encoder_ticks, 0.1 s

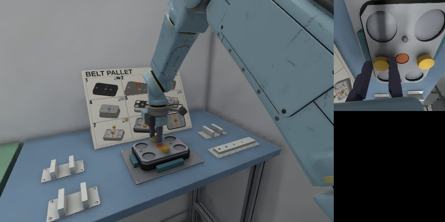R joints 7 46 3 88 -16 53 -119, 634 -56 62, 0 1 -100, -98 -19 0, 31. Torso joints 539. Base. Camera 135 170 361, 83 -43 -34, -46 -89 1
2131,2574,2078,3053,1862,2655,695,31,539,0,0,2048

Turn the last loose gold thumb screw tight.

2174,2583,2140,3037,1793,2671,438,0,539,0,0,2048
